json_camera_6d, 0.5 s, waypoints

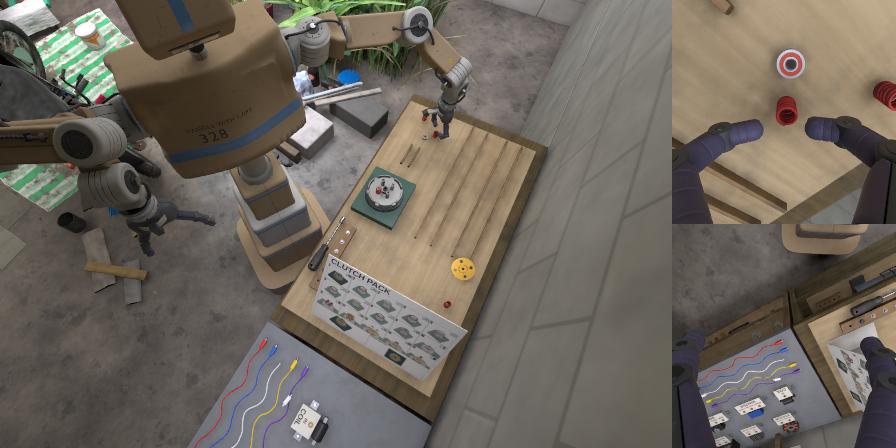R -355 28 748, 4 39 92, 88 -46 16, 126, tips 0 -74 146, 0 74 147. L 401 -368 1301, 4 38 92, -25 -89 38, 31, tips 0 24 130, 0 -23 131. Base. Camera 1961, -4 -39 -92
{"right": {"position": [-0.355, 0.028, 0.748], "rotation": [-0.482, -0.801, 0.355, 0.875, -0.458, 0.155], "gripper": 0.126, "thumb": [0.000, -0.074, 0.146], "index": [0.000, 0.074, 0.147]}, "left": {"position": [0.401, -0.368, 1.301], "rotation": [-0.968, 0.244, -0.060, -0.248, -0.891, 0.379], "gripper": 0.031, "thumb": [0.000, 0.024, 0.130], "index": [0.000, -0.023, 0.131]}, "base": [0.000, 0.000, 0.000]}

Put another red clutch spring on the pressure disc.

{"right": {"position": [-0.355, 0.029, 0.748], "rotation": [-0.482, -0.801, 0.356, 0.875, -0.459, 0.153], "gripper": 0.126, "thumb": [0.000, -0.074, 0.146], "index": [0.000, 0.074, 0.147]}, "left": {"position": [0.401, -0.359, 1.323], "rotation": [-0.967, 0.247, -0.060, -0.251, -0.892, 0.376], "gripper": 0.031, "thumb": [0.000, 0.024, 0.130], "index": [0.000, -0.023, 0.131]}, "base": [0.000, 0.000, 0.001]}
